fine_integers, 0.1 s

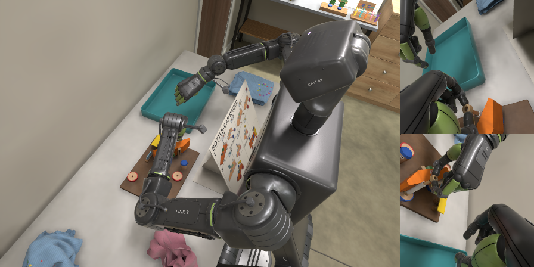R 448 -271 176, 41 -5 -91, 31 95 9, 13, tips 15 27 124, 15 67 125, 6 43 74, -10 40 66, -21 39 60. L 388 -147 118, 0 0 -100, -26 97 0, 3, tips 18 -34 106, 19 -59 107, 6 -45 64, -10 -43 57, -22 -41 52. Base. Camera 132 454 963, 17 -60 -78, -91 -40 11
44841,-27094,17575,4585,26823,320,1311,1533,2695,12416,1543,6699,12537,608,4313,7432,-974,4045,6593,-2098,3923,5958,38766,-14671,11774,4121,-31128,-2,330,1798,-3358,10589,1858,-5907,10719,647,-4469,6433,-962,-4255,5720,-2167,-4092,5218,0,0,0

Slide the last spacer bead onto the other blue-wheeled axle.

44848,-27199,17543,4595,26821,332,1324,1548,2701,12418,1454,6645,12591,570,4341,7383,-975,4044,6591,-2073,3926,5972,38866,-14764,11360,4119,-31135,4,0,1832,-3580,10468,1886,-5600,10592,647,-4471,6425,-969,-4274,5709,-2138,-4094,5215,-1,-4,-1
